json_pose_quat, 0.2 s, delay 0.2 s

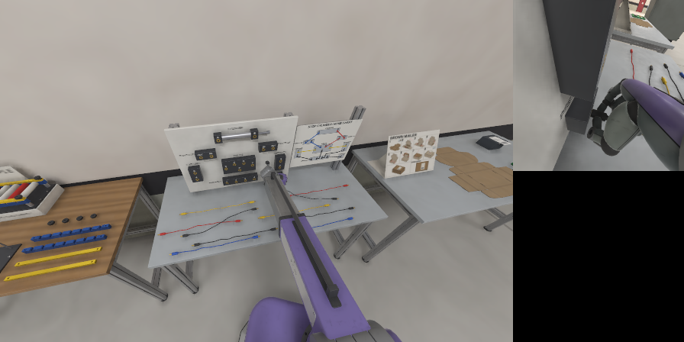R 849 209 51, 40 18 -90, 30 -95 -6, 0, tips 18 36 104, 19 59 105, 7 33 70, -8 29 64, -17 30 57. Base. Camera 37 190 920, 70 15 -70, 21 -98 0
{"arm": {"position": [0.849, 0.209, 0.051], "rotation": [0.063, -0.964, -0.142, -0.214], "gripper": 0.000, "thumb": [0.018, 0.036, 0.104], "index": [0.019, 0.059, 0.105], "middle": [0.007, 0.033, 0.070], "ring": [-0.008, 0.029, 0.064], "little": [-0.017, 0.030, 0.057]}, "base": [0.000, 0.000, 0.000]}

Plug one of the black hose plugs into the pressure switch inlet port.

{"arm": {"position": [0.851, 0.210, 0.051], "rotation": [0.063, -0.964, -0.141, -0.215], "thumb": [0.019, 0.033, 0.104], "index": [0.019, 0.061, 0.105], "ring": [-0.008, 0.029, 0.063], "little": [-0.017, 0.030, 0.056]}}
